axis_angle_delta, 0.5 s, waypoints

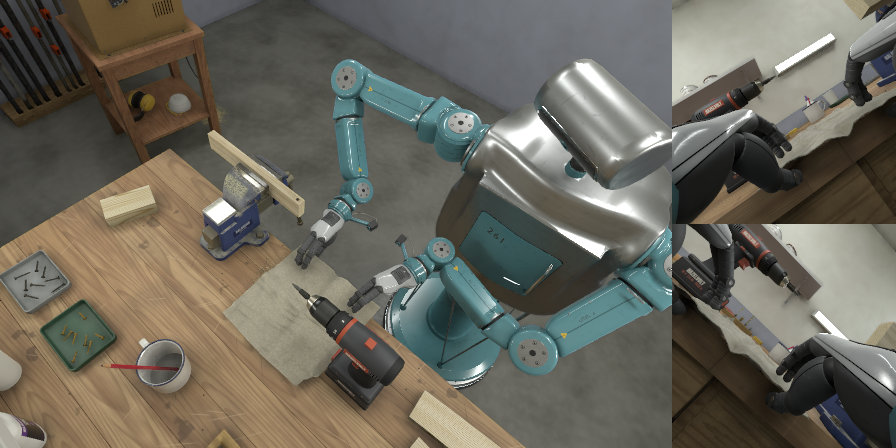R 448 -355 7, 70 3 -72, 71 6 70, 29, tips 16 25 125, 21 69 125, 4 69 126. L 448 -193 13, 66 -27 -70, -72 6 -69, 30, tips 15 -24 124, 21 -69 125, 4 -69 125. Camera 819 -32 886, -47 -32 -82, -66 75 8

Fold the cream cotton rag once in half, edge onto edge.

right position: -0.5 0.0 0.6; rotation: -0.49 -0.54 -0.68 0.1; gripper: 1.1; thumb: -0.1 0.9 0.0; index: 0.0 -1.0 0.0; middle: 0.0 -1.2 0.0
left position: -0.5 0.0 0.3; gripper: 1.2; thumb: 0.0 -0.9 0.0; index: 0.0 1.1 0.0; middle: 0.0 1.0 0.0
